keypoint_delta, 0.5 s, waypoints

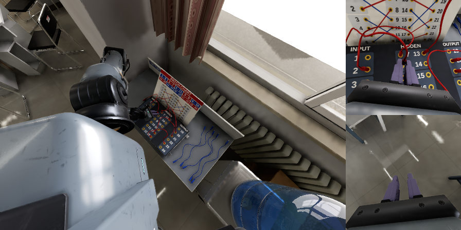R -430 925 -144, -51 86 -9, -29 -7 96, 24. L -130 837 339, 56 76 33, 50 0 -87, 10. Base. Head 74 69. Camera 1745, 0 93 36, 100 0 0

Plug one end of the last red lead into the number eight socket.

R500500500 L499517499495501508504501492 B500500500
